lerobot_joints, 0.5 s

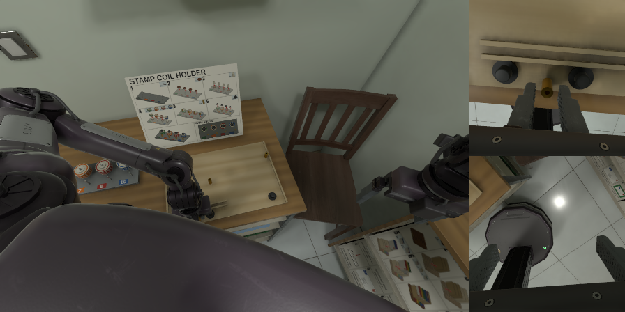R joints -35 129 36 131 -65 19 159, 372 -242 293, 0 0 -100, 0 -100 0, 110. L joints 63 61 -113 127 -57 -38 2, 237 211 46, 0 0 -100, 57 -82 0, 25. Torso joints 849. Base. Head 22 58. Camera 118 26 726, 49 20 -85, 38 -93 0
{"right_j1.pos": -35.0, "right_j2.pos": 128.9, "right_j3.pos": 36.0, "right_j4.pos": 131.1, "right_j5.pos": -64.6, "right_j6.pos": 19.2, "right_j7.pos": 158.6, "right_grip.pos": 100, "left_j1.pos": 62.7, "left_j2.pos": 61.2, "left_j3.pos": -112.5, "left_j4.pos": 127.5, "left_j5.pos": -57.0, "left_j6.pos": -37.8, "left_j7.pos": 2.5, "left_grip.pos": 23, "t1.pos": 849.4, "forward.pos": 0.0, "left.pos": 0.0, "turn_left.pos": 0.0, "pan.pos": 22.1, "tilt.pos": 58.0}

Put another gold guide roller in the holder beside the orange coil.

{"right_j1.pos": -35.0, "right_j2.pos": 128.9, "right_j3.pos": 36.0, "right_j4.pos": 131.1, "right_j5.pos": -64.6, "right_j6.pos": 19.2, "right_j7.pos": 158.6, "right_grip.pos": 100, "left_j1.pos": 61.1, "left_j2.pos": 60.3, "left_j3.pos": -113.0, "left_j4.pos": 125.1, "left_j5.pos": -54.3, "left_j6.pos": -38.2, "left_j7.pos": 0.2, "left_grip.pos": 0, "t1.pos": 849.4, "forward.pos": 0.0, "left.pos": 0.0, "turn_left.pos": 0.0, "pan.pos": 22.1, "tilt.pos": 58.0}
